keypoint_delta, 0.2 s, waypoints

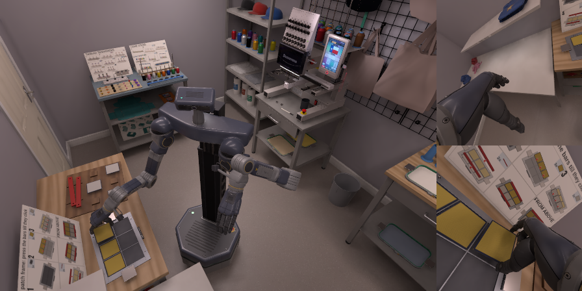R -611 1164 687, -16 99 5, -82 -10 -56, 56, tips 15 -2 124, 15 95 125, 6 45 63, -10 43 56, -22 42 51. L 28 860 555, 0 100 0, 43 0 90, 96, tips 15 12 123, 21 -106 124, 4 -106 125, -12 -107 122, -28 -104 102. Base. Camera 1203, 0 65 76, 100 0 0

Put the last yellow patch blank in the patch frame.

R500505501488499491512503508t500509501i500492501m500500500r500499500l501499500 L500500500500500500500500500 B500500500
